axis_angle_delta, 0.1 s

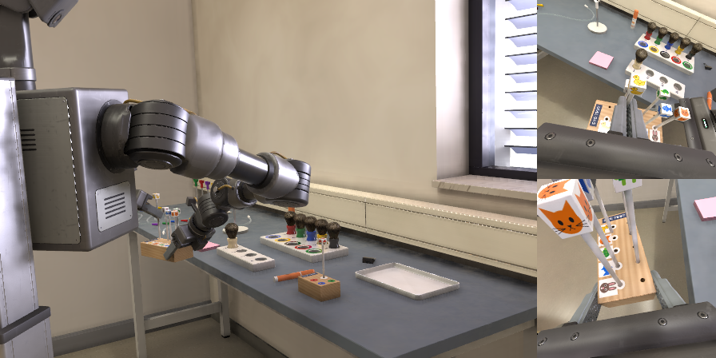R 617 -32 72, 35 67 -66, 88 -47 0, 70. L 648 42 177, 72 -40 -57, -47 -88 3, 4. Camera -829 -696 478, 96 26 -13, 25 -97 -5

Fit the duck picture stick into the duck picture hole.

right position: 0.0 0.0 0.1; rotation: 0.86 -0.51 0.06 0.4; gripper: 6.0
left position: 0.0 0.0 0.3; gripper: 0.0
